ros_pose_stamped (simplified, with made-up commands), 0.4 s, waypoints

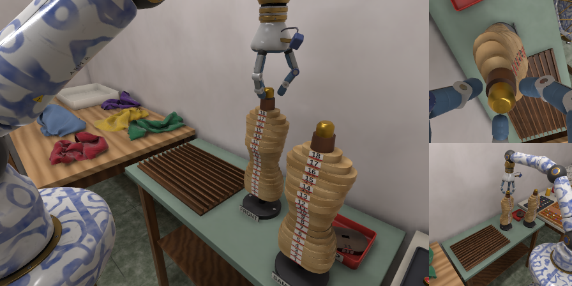R 621 -88 1119, 0 0 -100, -61 79 0, 42, tips 0 -29 146, 26 15 146, -25 14 147. Base. Camera 121 -441 1275, 60 67 -44, 73 -68 -4
pose: {position: {x: 0.6214, y: -0.0883, z: 1.1188}, orientation: {x: -0.321, y: 0.947, z: 0.001, w: 0.002}}
gripper: {position: 0.0425}
thumb: {thumb_x: 0.0000, thumb_y: -0.0289, thumb_z: 0.1461}
index: {index_x: 0.0256, index_y: 0.0149, index_z: 0.1462}
middle: {middle_x: -0.0254, middle_y: 0.0144, middle_z: 0.1466}
base: {forward: 0.0000, left: 0.0000, turn_left: 0.000}

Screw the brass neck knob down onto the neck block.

pose: {position: {x: 0.6210, y: -0.0883, z: 1.1187}, orientation: {x: -0.661, y: 0.750, z: 0.002, w: 0.000}}
gripper: {position: 0.0320}
thumb: {thumb_x: 0.0000, thumb_y: -0.0212, thumb_z: 0.1446}
index: {index_x: 0.0172, index_y: 0.0099, index_z: 0.1438}
middle: {middle_x: -0.0165, middle_y: 0.0094, middle_z: 0.1441}
